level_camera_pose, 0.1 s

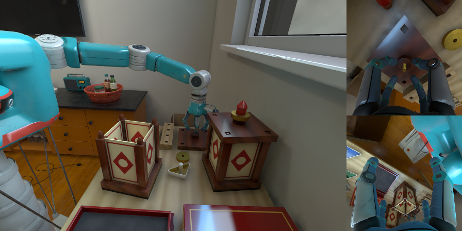R -376 85 254, 0 100 0, 25 0 97, 126, tips 0 -73 123, 72 0 123, 0 72 123, -72 0 123. L 107 361 630, 0 100 0, -7 0 -100, 46, tips 0 30 123, 29 0 123, 0 -30 123, -29 0 123. Base. Camera 427, 1 43 90, 100 -2 0
R406521314500600500525500597126t500500500i500500500m500500500r500500500 L527590407500600500493500400046t500500500i500500500m500500500r500500500 B500500500

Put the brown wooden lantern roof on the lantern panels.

L526596408500600500493500400046t500500499
